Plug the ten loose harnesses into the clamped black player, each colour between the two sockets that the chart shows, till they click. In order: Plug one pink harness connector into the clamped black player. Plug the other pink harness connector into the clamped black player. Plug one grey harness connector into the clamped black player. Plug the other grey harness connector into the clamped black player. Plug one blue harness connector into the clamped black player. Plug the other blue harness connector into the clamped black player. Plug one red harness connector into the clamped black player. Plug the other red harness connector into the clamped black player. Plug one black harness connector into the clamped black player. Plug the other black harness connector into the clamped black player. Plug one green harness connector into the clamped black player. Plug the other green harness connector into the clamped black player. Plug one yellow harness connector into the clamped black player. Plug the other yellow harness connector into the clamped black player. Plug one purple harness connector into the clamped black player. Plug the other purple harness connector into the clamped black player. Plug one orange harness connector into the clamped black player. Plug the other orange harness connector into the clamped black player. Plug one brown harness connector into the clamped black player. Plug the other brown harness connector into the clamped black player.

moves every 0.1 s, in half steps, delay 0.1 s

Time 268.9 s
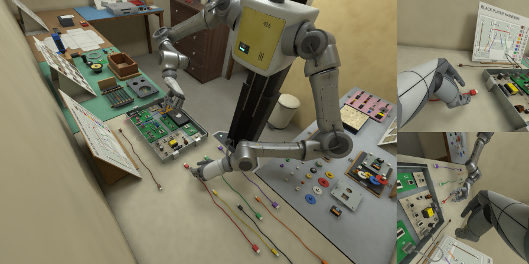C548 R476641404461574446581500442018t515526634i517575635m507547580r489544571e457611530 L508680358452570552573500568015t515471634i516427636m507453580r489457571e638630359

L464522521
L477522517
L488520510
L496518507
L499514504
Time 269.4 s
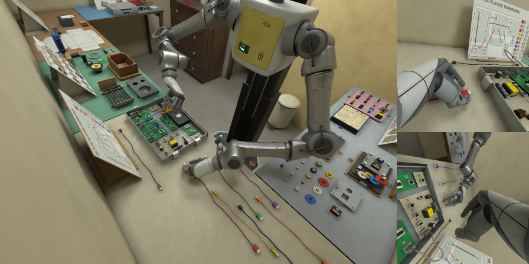C548 R476641404461574445581500442018t515526634i517575635m507547580r489544571e457610530 L500686363452570552574500568015t515471634i516427636m507453580r489457571e630635363

L500512503
hold
L501502501
hold
Lt501496500i500505500
Lt501495500i500506500
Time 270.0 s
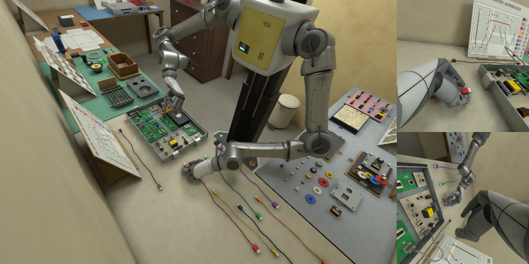C548 R476641404461574445581500442018t515526634i517575635m507547580r489544571e457610530 L500689363452570552573500568015t515471634i516427636m507453580r489457571e629637364

Li501507500
Lt501494500i501507500
Lt501494500i501507500
Lt501494500i500507500
Lt501491497i501509497
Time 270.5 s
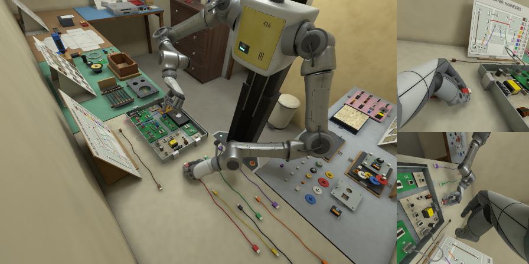C548 R476641404461574445581500442018t515526634i517575635m507547580r489544571e457610530 L500689363452570552573500568006t516467635i517437636m507453580r489457571e629637364

Lt502476491i504523489m500500497r500500497
Lt505462482i508535480
Lt505458479i507538477m500500496r500500497
Lt505458479i506538477m500500497r500500497
Lt506459479m500500497r500500497
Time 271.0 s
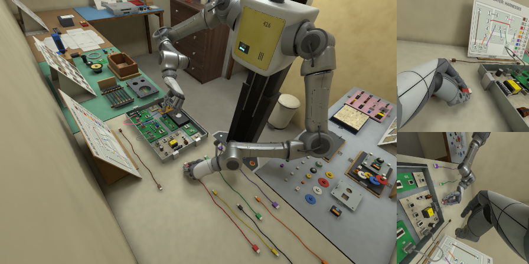C548 R476641404461574445581500442018t515526634i517575635m507547580r489544571e457610530 L500689363452570552573500568002t516465634i518440635m507453577r489457568e629637364

Lt505459479m500500497r500500497
Lt505459479m500500497r500499497
Lt505459480m500500497r500499497
L503488500t505460480m500500497r500499497
L503468500497502500500t505460480m500500497r500499498
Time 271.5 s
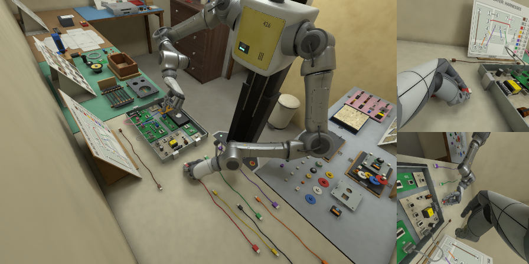C548 R476641404461574445581500442018t515526634i517575635m507547580r489544571e457610530 L500689363452570552573500568002t516464634i518439635m507452572r489456563e629637364

L501442501494506500500t505462482i508536480m500500497r500499498
L500424503492510500500t503469487i505529485m500500497r500499498
L500408503486516501500t503472489i505527487m500499498r500499499
L500398503480522504500t504468486i506531484
L499390501478526504500t504465484i506534481r500499500
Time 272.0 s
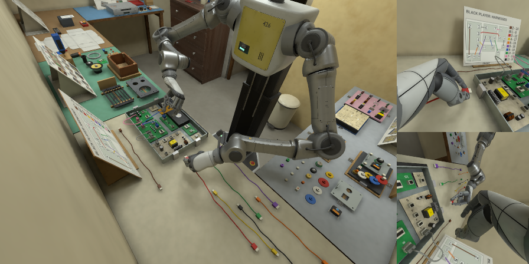C548 R476641404461574445581500442018t515526634i517575635m507547580r489544571e457610530 L500671363456575550579506561003t516464634i518439636m507452567r489454560e631629356

L499388501476528502500t505461481i507538478
L500388503473530503500t505460480i508539477e484386429
L500390503473530503500t505460480
L500388503473530503500t505460480
L500388503473532503500t505460480
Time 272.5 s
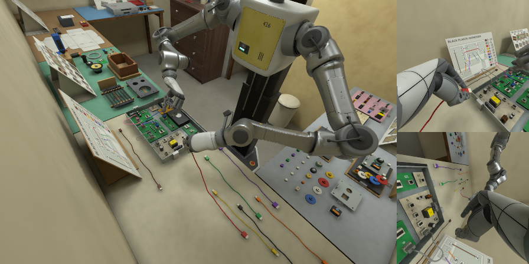C548 R476641404461574446581500442018t515526634i517575635m507547580r489544571e457611530 L500643363465585540591520536003t516464634i517439636m507451567r489453560e629604340

L500388503473532503500t505460480
L501386501475530504500t505460480
L502388504475530504500t505460480
L502388504473530503500t505460480
L502392504473530503500t505460480
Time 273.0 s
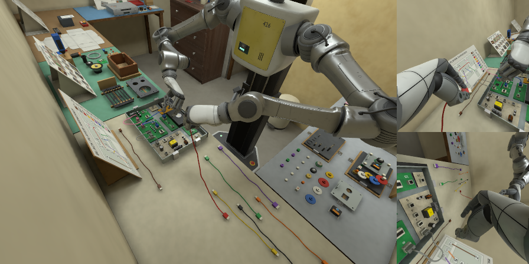C548 R476641404461574445581500442018t515526634i517575635m507547580r489544571e457611530 L500615363472592527596528504003t516464634i517439636m507451567r489453560e626573331

L502400504475530501500t505460480
L502414504475530501500t505460480
L503426506473530503500t505460480
L503440506473530503500t505460480
L506452505473530503500t505460480
